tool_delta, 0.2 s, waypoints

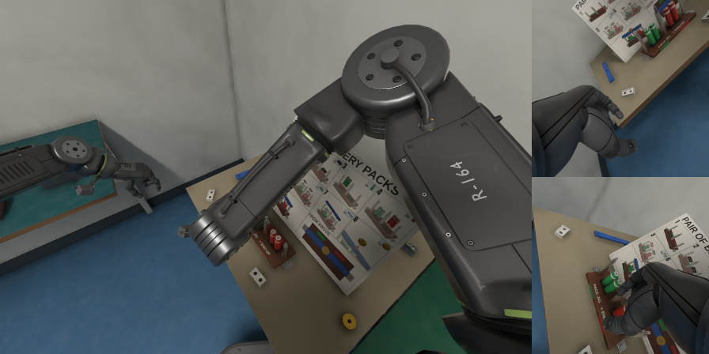R -52 465 244, 0 100 0, 30 0 95, 22, tips 13 15 104, 13 63 105, 5 37 62, -8 34 56, -18 33 50. L -344 480 382, 0 100 0, -87 0 -50, 22, tips 13 -15 104, 13 -63 105, 5 -37 63, -8 -34 56, -18 -33 50. Base. Camera 600, 0 74 68, 100 0 0

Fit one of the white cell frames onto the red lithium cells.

R500500500500500500501t500500500i500500500m500500500r500500499l500500500 L500500500500500500501i500500500m500500499r500500500l500500500 B497507486
